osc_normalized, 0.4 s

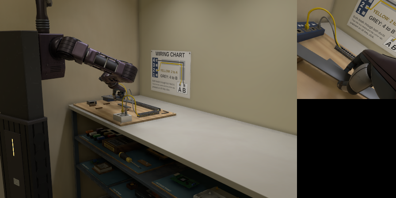R 509 -92 918, 14 21 -97, 97 -22 10, 11, tips 13 23 104, 13 55 105, 6 37 53, -9 36 47, -18 35 43. Base. Camera -911 -1291 1287, 81 55 -20, 56 -83 0

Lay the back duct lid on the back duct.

[0.020, -0.015, 0.042, 0.000, 0.000, 0.000, 1.00, 0.000, 0.000, 0.000, 0.000, 0.000, 0.000, 0.000, 0.000, 0.000, 0.000, 0.000, 0.000, 0.000, 0.000, 0.000, 0.000, 0.000, 0.000]
